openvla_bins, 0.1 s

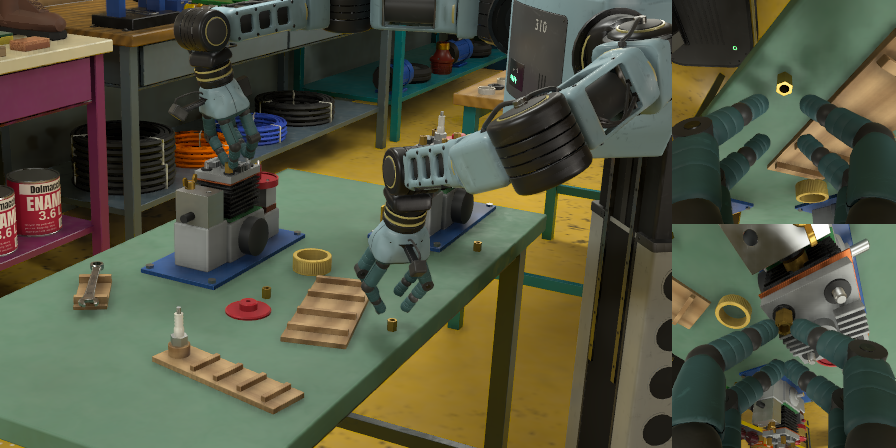R -162 -113 1764, 21 86 47, -57 -28 77, 8, tips 18 -12 131, 19 13 130, -19 6 129, -19 -6 129. L 80 107 1572, -11 82 57, -97 5 -25, 23, tips 19 19 131, 19 -19 131, -19 -19 131, -19 19 131. Base. Camera 648, 3 -95 -32

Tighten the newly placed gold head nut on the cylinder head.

128 129 125 127 168 142 0 128 128 128 128 128 128 128 128 128 128 128 128 128 128 128 128 128 128 52 128 128 128 128 128 128 128 128 128 128 128 128 128 128 128
